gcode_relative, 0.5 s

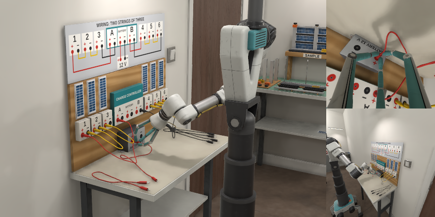R 577 -156 856, 68 0 -73, 0 100 0, 13, tips 0 -12 200, 12 7 200, -11 6 199. Base. Camera -625 1631 1631, 49 -83 -27, -86 -51 0

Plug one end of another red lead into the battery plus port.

G91 G1 X-3.4 Y-1.5 Z-3.0 A0.3 B-22.6 C-0.4 S11.9
